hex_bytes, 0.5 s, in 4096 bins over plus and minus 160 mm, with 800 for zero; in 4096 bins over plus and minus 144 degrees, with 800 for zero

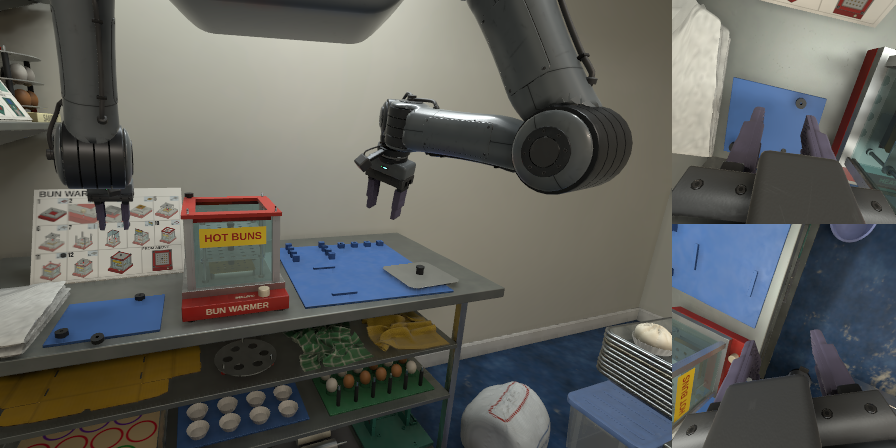R 118 163 823, -4 94 34, 77 24 -59, 56. L -563 257 913, -13 97 19, 91 4 41, 42. Base. Camera 482, 1 25 97, 100 -5 0

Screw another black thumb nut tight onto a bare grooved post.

8008008008008008006646286D58848307795C18ED800800800
